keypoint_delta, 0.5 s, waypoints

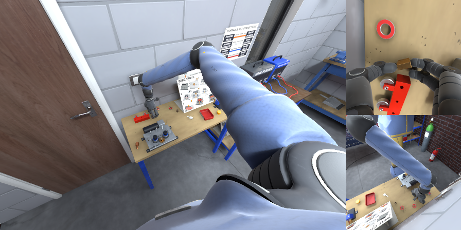R -184 801 772, 1 100 0, 59 -1 -81, 29, tips 0 -27 159, 15 25 160, -15 24 160. Base. Camera 812, 0 72 69, 100 0 0

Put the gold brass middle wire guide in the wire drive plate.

R500500500503500496497500504t500500500i500500500m500491500 B500500500
